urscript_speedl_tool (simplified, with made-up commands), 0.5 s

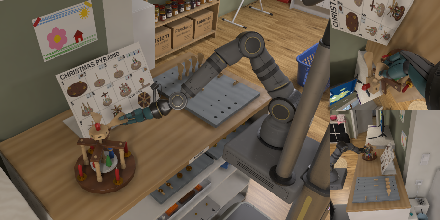R -148 774 901, -88 -13 -46, -34 86 39, 0, tips 12 34 105, 20 47 105, 4 46 105. Base. Camera 971, 1 63 78, 100 -1 0

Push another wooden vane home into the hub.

speedl(in_tool([0.015, 0.014, -0.044, 0.00, 0.00, 0.00]), a=5)
rq_move(190)
set_thumb([0.000, -0.027, -0.001])
set_index([0.000, 0.025, 0.000])
set_middle([0.000, 0.025, 0.000])
set_base([0.000, 0.000, 0.000])
